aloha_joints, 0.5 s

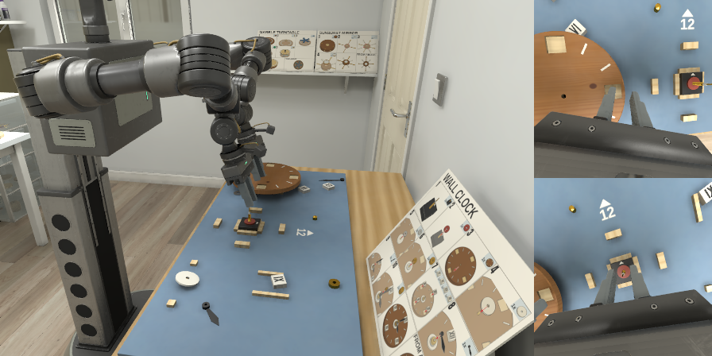R joints 102 11 -116 117 -71 -18 21, 492 -111 106, 33 -4 -94, -10 -100 0, 26. L joints 97 14 -111 118 -67 -23 -6, 486 78 100, 33 -11 -94, -31 -95 1, 26. Torso joints 754. Camera 655 -991 566, -12 91 -40, 99 13 0
[1.690, 0.245, -1.930, 2.059, -1.178, -0.399, -0.113, 0.24, 1.776, 0.186, -2.024, 2.049, -1.234, -0.320, 0.363, 0.23, 0.754]

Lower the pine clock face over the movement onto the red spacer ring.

[1.706, 0.574, -1.982, 2.189, -1.172, -0.444, -0.172, 0.24, 1.785, -0.145, -2.029, 1.813, -1.187, -0.224, 0.415, 0.23, 0.754]
